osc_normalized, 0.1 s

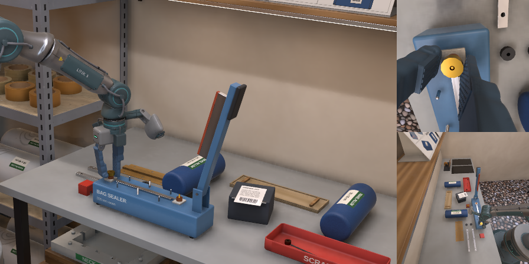R 448 -299 94, 0 0 -100, 79 -61 0, 27. Base. Camera -1102 -1032 854, 90 28 -34, 31 -95 4

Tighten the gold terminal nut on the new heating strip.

[0.000, 0.000, 0.000, 0.000, 0.000, 0.000, 0.15, 0.000, 0.000, 0.000]
